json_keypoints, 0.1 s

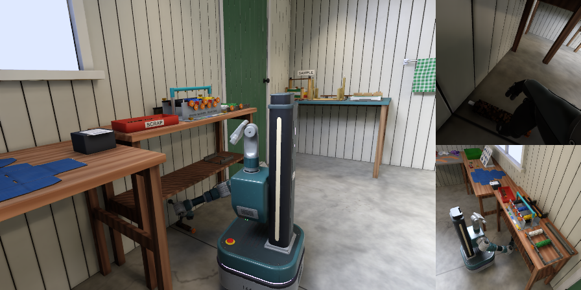R 624 -166 80, 34 -11 -93, -14 -99 6, 59, tips 15 10 125, 24 84 126, 6 84 125, -10 40 66, -21 39 60. Base. Camera -349 1044 1015, 47 -85 -25, -88 -48 -4
{"arm": {"points": [582.4, -152.3, 192.4, 629.3, -126.3, 77.9, 617.8, -204.8, 83.0], "thumb": [14.9, 9.6, 124.6], "index": [23.6, 84.2, 125.5], "middle": [6.5, 84.0, 125.2], "ring": [-10.2, 40.0, 66.0], "little": [-21.1, 38.7, 60.0]}, "base": [0.0, 0.0, 0.000]}

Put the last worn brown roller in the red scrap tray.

{"arm": {"points": [583.0, -154.9, 181.2, 628.4, -129.2, 66.9, 617.6, -203.1, 70.5], "thumb": [14.9, 13.6, 124.6], "index": [23.6, 81.2, 125.5], "middle": [6.5, 81.0, 125.2], "ring": [-10.3, 40.2, 65.4], "little": [-20.8, 38.6, 60.1]}, "base": [0.2, 0.1, 0.000]}
